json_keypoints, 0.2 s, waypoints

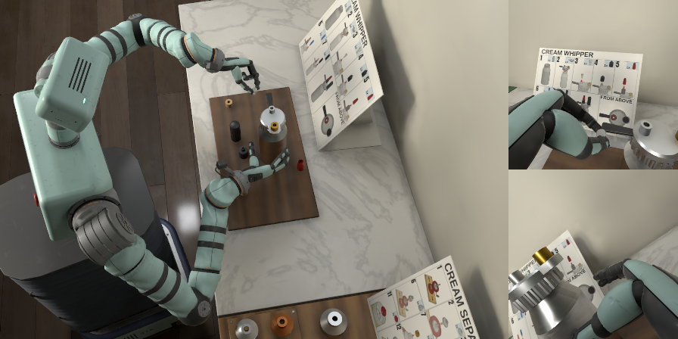R 544 -76 136, 59 80 -10, 81 -59 0, 81, tips 13 -11 103, 18 90 104, 4 90 106. L 558 60 235, 23 -66 -71, -95 -32 0, 2, tips 13 -29 104, 13 -49 106, 5 -37 54. Base. Camera 235 -810 1469, 16 45 -88, 92 -38 -3
{"right": {"points": [473.3, -172.7, 147.7, 503.6, -46.7, 136.1, 584.7, -106.3, 136.3], "thumb": [12.7, -10.7, 103.1], "index": [18.0, 89.7, 104.0], "middle": [3.7, 89.9, 105.5]}, "left": {"points": [530.7, 139.9, 320.6, 547.5, 56.6, 235.2, 568.4, 63.7, 235.2], "thumb": [12.6, -28.6, 104.4], "index": [13.2, -49.2, 105.6], "middle": [5.0, -37.3, 53.8]}, "base": [0.0, 0.0, 0.000]}

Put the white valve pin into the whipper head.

{"right": {"points": [473.3, -172.9, 147.9, 503.5, -46.8, 136.2, 584.6, -106.3, 136.5], "thumb": [12.7, -10.9, 103.6], "index": [18.0, 89.6, 104.3], "middle": [3.7, 89.8, 105.5]}, "left": {"points": [539.6, 102.5, 347.8, 558.8, 19.6, 262.5, 577.9, 26.4, 262.6], "thumb": [13.7, -36.5, 102.0], "index": [14.3, -40.9, 102.8], "middle": [5.0, -37.2, 54.4]}, "base": [0.1, -0.3, 0.000]}
